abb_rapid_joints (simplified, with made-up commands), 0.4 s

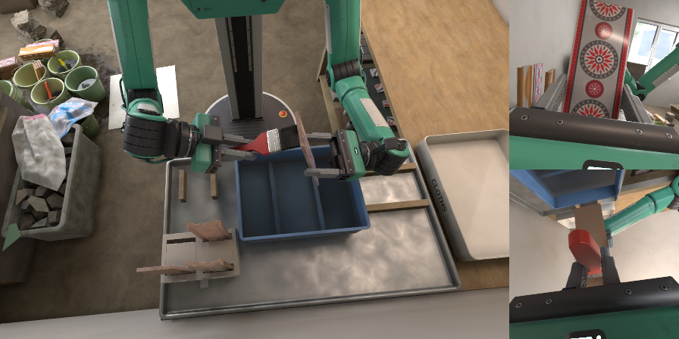R joints 31 8 -18 106 75 -91 139, 550 7 1066, -1 88 -47, -100 -1 1, 19. L joints 16 12 1 93 115 -85 109, 559 135 1041, 1 -97 24, -100 -1 0, 75. Torso joints 696. Base. Camera 815 12 1570, -40 0 -92, 7 100 -3
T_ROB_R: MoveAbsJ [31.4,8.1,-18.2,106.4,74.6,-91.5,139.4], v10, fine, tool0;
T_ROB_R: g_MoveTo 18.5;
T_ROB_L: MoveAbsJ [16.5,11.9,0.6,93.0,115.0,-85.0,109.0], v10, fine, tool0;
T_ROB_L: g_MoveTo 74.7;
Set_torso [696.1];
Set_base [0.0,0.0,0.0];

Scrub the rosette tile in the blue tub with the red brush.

T_ROB_R: MoveAbsJ [25.3,6.7,-21.8,100.2,70.4,-84.7,129.7], v300, fine, tool0;
T_ROB_R: g_MoveTo 0.0;
T_ROB_L: MoveAbsJ [16.5,11.9,0.5,93.2,114.8,-84.8,109.1], v10, fine, tool0;
T_ROB_L: g_MoveTo 64.6;
Set_base [0.0,-0.1,0.0];
